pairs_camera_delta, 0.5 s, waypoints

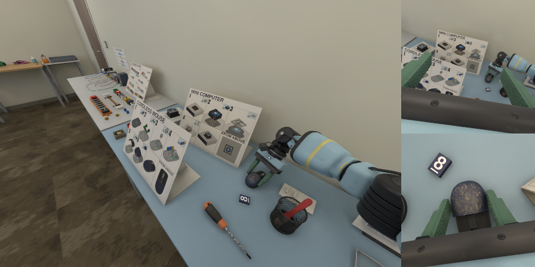R 231 186 607, -52 81 28, -46 -54 71, 57. L -198 -118 105, 49 -23 84, 84 37 -40, 110. Base. Camera 551, 0 -80 -60

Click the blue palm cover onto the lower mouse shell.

R: position x=+0 y=+9 z=+7 rotation rx=+0.0 ry=-0.1 rz=-0.4 grip=-6
